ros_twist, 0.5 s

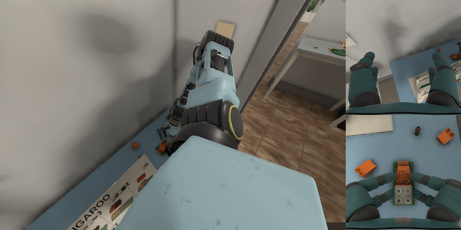R 260 -376 57, 20 49 -85, 92 -39 -1, 22, tips 19 -19 109, 19 19 109, -19 21 108, -19 -21 108. L 422 239 437, 63 -52 -58, -63 -78 1, 112, tips 19 66 131, 19 -66 131, -19 -66 131, -19 66 131. Base. Head -67 50. Camera 80 -70 714, 25 -59 -76, -92 -39 0

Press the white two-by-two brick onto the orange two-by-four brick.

right_twist: {linear: {x: 0.000, y: 0.000, z: 0.009}, angular: {x: -0.02, y: 0.01, z: 0.00}}
right_gripper: {position: 0.037}
right_thumb: {thumb_x: 0.000, thumb_y: -0.016, thumb_z: 0.005}
right_index: {index_x: 0.000, index_y: 0.016, index_z: 0.007}
right_middle: {middle_x: 0.000, middle_y: 0.021, middle_z: 0.014}
right_ring: {ring_x: 0.000, ring_y: -0.019, ring_z: 0.015}
left_twist: {linear: {x: 0.001, y: -0.002, z: 0.000}, angular: {x: 0.00, y: 0.00, z: 0.00}}
left_gripper: {position: 0.112}
left_thumb: {thumb_x: 0.000, thumb_y: 0.000, thumb_z: 0.000}
left_index: {index_x: 0.000, index_y: 0.000, index_z: 0.000}
left_middle: {middle_x: 0.000, middle_y: 0.000, middle_z: 0.000}
left_ring: {ring_x: 0.000, ring_y: 0.000, ring_z: 0.000}
cmd_vel: {linear: {x: 0.000, y: 0.000}, angular: {z: 0.000}}
head: {pan: 0.00, tilt: 0.00}
